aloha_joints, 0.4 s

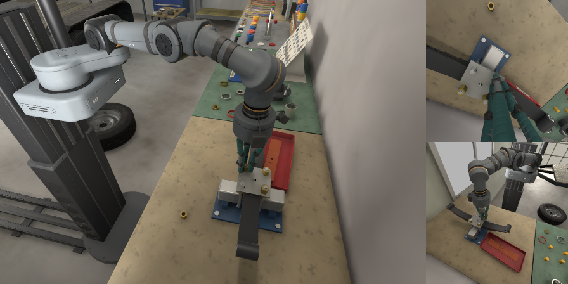R joints -49 72 74 29 -28 93 55, 641 -79 158, -1 0 -100, -97 26 1, 18. Torso joints 889. Base. Camera 633 -539 669, -14 72 -68, 98 21 2
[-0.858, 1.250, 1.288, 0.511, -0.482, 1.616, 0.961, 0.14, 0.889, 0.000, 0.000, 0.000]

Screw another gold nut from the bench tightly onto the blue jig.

[-0.884, 1.276, 1.340, 0.391, -0.521, 1.701, 1.817, 0.11, 0.887, 0.000, 0.000, 0.000]
